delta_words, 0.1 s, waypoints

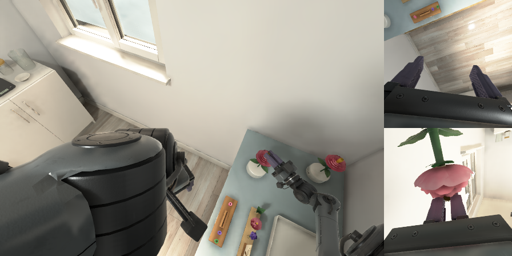R 369 753 350, -52 1 85, -85 0 -52, 16. L -56 393 81, 0 100 0, -85 0 -53, 94. Base. Camera 1756, 0 83 56, 100 0 0

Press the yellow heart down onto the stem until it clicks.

R right 1 up 1 near 1 tipnear 1 close 7 L right 0 B500500500
